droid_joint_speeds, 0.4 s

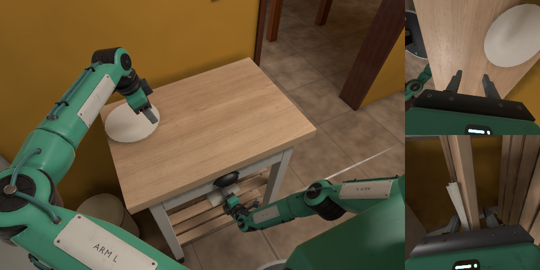R joints 35 -12 -123 23 -35 -52 54, 608 47 444, 93 13 -33, -33 -5 -94, 50. L joints 110 41 -109 80 117 -78 -55, 684 246 1024, 0 -25 -97, 100 1 0, 50. Torso joints 580. Camera 92 293 1620, 58 -20 -79, -40 -91 -6

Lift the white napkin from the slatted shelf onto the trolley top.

[0.01, 0.08, 0.02, 0.22, 0.01, -0.13, -0.08, 0.55, 0.00, 0.00, 0.00, 0.00, 0.00, 0.00, 0.00, 0.55, 0.000]
